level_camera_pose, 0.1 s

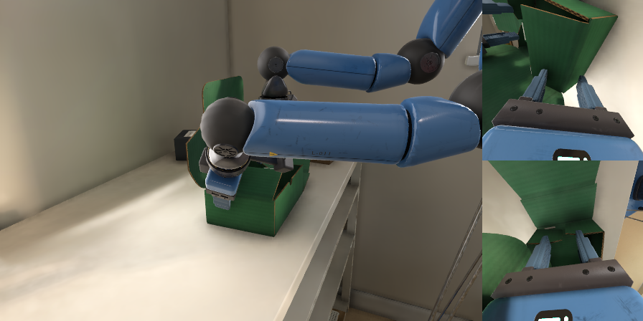R 69 261 771, -2 100 0, 91 2 -41, 50. L -33 255 591, -6 70 71, -30 67 -68, 58. Base. Camera 342, -1 32 95, 100 3 0
R517565443498600500591502459050 L492564398494570571470567432058 B500500500

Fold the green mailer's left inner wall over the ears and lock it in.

R517568443499600500591501459051 L493565401488579560466554423053
